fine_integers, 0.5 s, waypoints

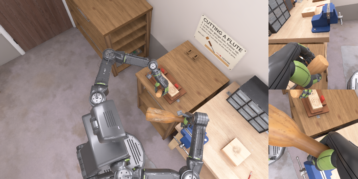R 469 -79 1097, -39 -26 -89, 52 73 -44, 0, tips 13 52 118, 20 40 121, 5 35 118, -11 44 118, -27 47 108. L 462 212 989, -29 -29 -91, -65 76 -4, 32, tips 15 -22 124, 21 -70 126, 4 -68 125, -12 -64 122, -27 -65 109. Base. Camera 107 -254 2278, 14 39 -91, 93 -37 -2
46875,-7932,109682,-9082,-26464,5474,0,1296,5213,11759,2016,3987,12092,528,3503,11755,-1084,4395,11820,-2734,4710,10832,46227,21201,98933,9476,-25795,2509,3181,1536,-2233,12422,2123,-6999,12550,440,-6828,12520,-1208,-6396,12162,-2740,-6468,10917,0,0,0

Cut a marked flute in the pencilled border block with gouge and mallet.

46912,-7862,109863,-8942,-26313,5284,0,1696,7713,10259,1716,1787,10592,467,3469,11781,-1128,4346,11851,-2667,4716,10833,46412,21126,98133,9365,-25884,2492,1715,1906,-6308,10704,2052,-4520,11728,469,-5535,12027,-1176,-5696,11923,-2749,-6512,10919,8,-1,0
